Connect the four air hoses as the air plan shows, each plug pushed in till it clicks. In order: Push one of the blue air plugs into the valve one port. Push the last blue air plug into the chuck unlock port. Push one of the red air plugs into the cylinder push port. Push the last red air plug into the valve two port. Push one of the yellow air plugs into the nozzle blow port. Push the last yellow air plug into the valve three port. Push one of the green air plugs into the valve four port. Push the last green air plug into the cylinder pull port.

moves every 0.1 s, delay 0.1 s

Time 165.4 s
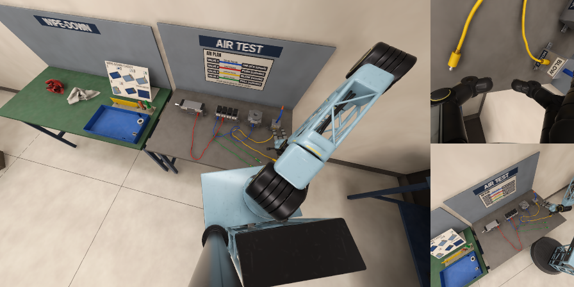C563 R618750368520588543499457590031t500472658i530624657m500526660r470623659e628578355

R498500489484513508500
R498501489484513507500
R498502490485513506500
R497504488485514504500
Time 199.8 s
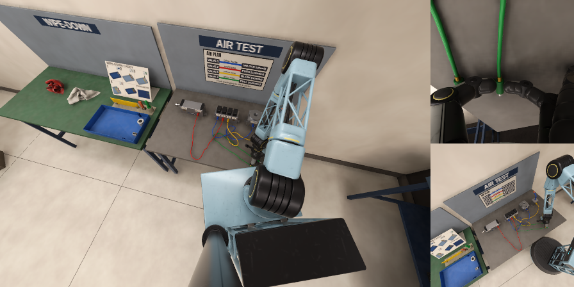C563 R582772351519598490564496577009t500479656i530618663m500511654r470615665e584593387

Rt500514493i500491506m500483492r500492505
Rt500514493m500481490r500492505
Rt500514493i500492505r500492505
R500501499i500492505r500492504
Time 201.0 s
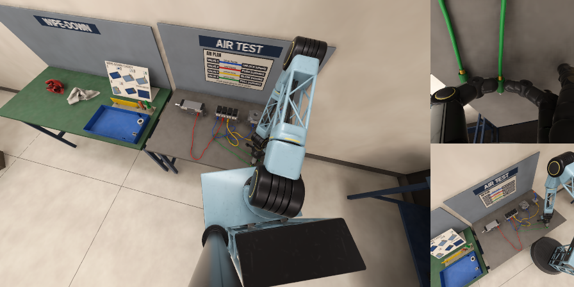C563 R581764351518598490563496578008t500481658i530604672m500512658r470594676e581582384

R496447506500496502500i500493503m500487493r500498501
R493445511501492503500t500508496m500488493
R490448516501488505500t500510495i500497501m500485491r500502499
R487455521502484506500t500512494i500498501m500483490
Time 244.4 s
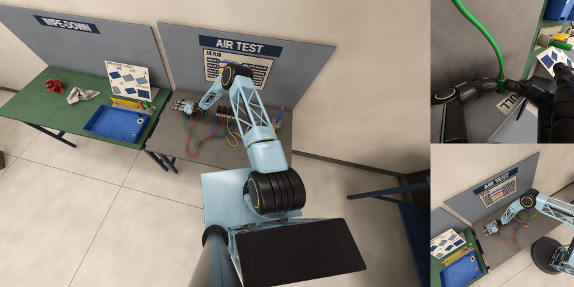C563 R430760460434566536434426514008t500480658i530600675m500512660r470595677e525619393

R499500498t500500499m500502500
R503494493t500498500m500503500
R507486487t500494500i500506497m500508500r500507497
R509476478t500490500i500514491m500511500r500517491
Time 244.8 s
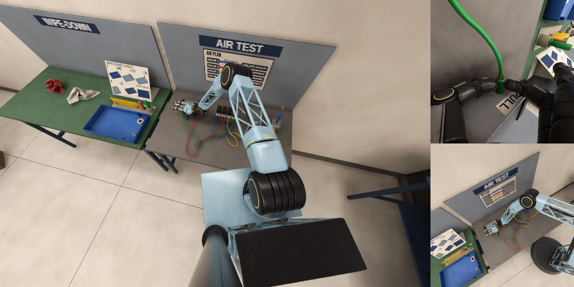C563 R431760459434566537434426515012t500479658i530600675m500514660r470595677e525617393

R509470471t500489501i500514491m500512500r500519489
R506464464t500489500i500512492m500512500r500516490
R505461459501500500500t500490503i500512491m500512500r500512491
R503459456t500494501i500510492m500508500r500510491
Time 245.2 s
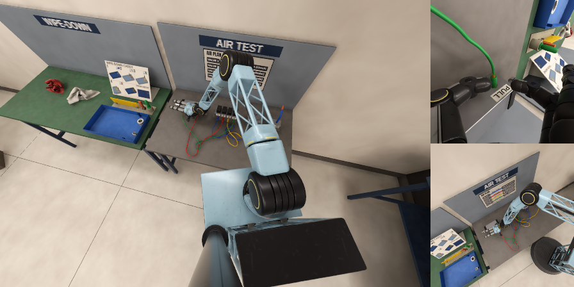C563 R434749448434565537435426514035t500468658i530614666m500526660r470613667e522600391

R501460456501500499500t500498500i500507494r500506495
R499461458501501499500t500500499i500504496
R498463458501500499500
R498467462501500499500i500502498r500504496
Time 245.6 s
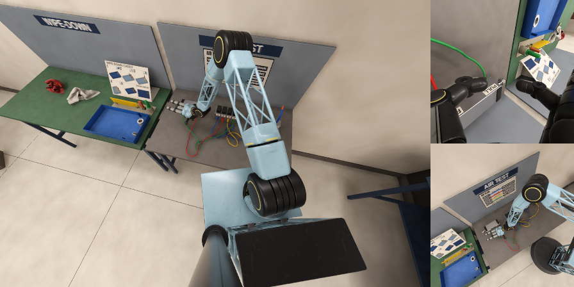C563 R435732431435565539434426513048t500463658i530623658m500534660r470621661e515579383

R499472468501500499500i500504496
R498477475
R499483481r500504496
R499490489500500500500i500503497r500503497
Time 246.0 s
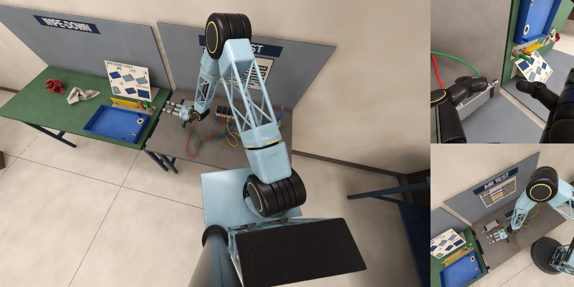C563 R434720417435565540434426512048t500463658i530622660m500534660r470621660e510565375

hold
hold
Rr500503497
Ri500503497
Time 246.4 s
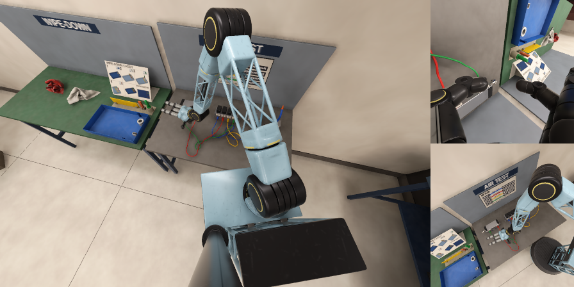C563 R434718415435565540434426512048t500463658i530621660m500534660r470620661e509562373

Rr500503497
Rr500503497
Ri500503497r500503497
Rr500503497
hold
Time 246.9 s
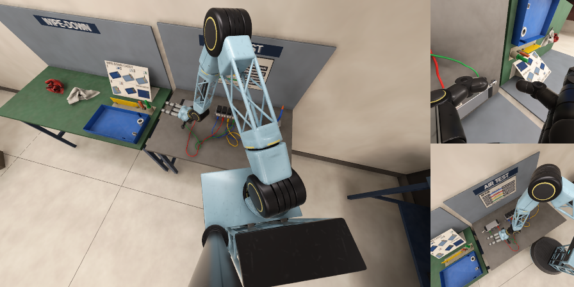C563 R434718415435565540434426512048t500463658i530619662m500534660r470617664e509562373

Ri500503497
hold
Ri500503497
Ri500503497
Ri500503497
hold
Ri500505496
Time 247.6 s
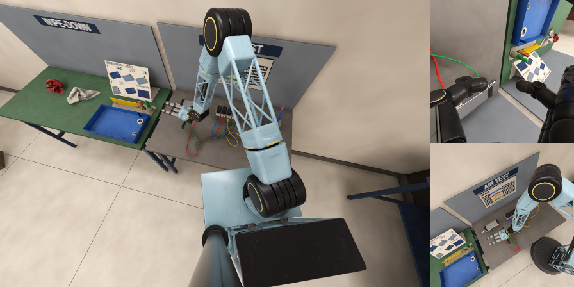C563 R434718415435565540434426512048t500463658i530616664m500534660r470616665e509562373

Ri500506495
hold
Ri500505496
Ri500505496
Ri500505496
Ri500504497
hold
Rr500506495
hold
hold
Rr500505496
Rr500505496
Rr500505496
Rr500504496
done
